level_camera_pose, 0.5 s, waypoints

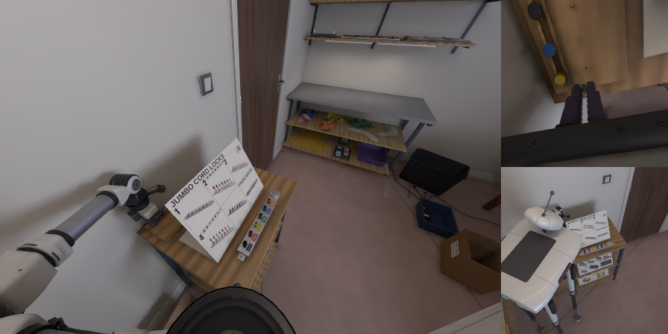R -391 617 360, 0 100 0, 88 -1 -47, 9. Base. Camera 681, 0 66 75, 100 0 0
R402654340500600500588499453009 B500500500

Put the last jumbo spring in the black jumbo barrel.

R407625340501600499588499453000
